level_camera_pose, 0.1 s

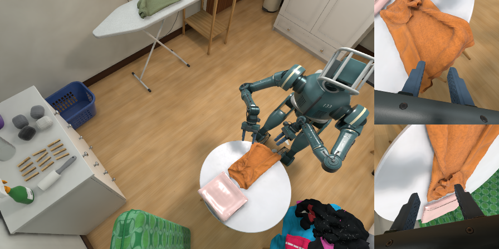R 441 1325 589, -6 73 -68, 82 -35 -45, 58. L 642 1336 586, -59 71 -38, 8 52 85, 38. Base. Camera 2134, 2 88 47, 100 -2 0
R610831397494573432582465455058 L660834397441571462508552585038 B500500500

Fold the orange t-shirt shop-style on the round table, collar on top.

R613835403504566425581454464058
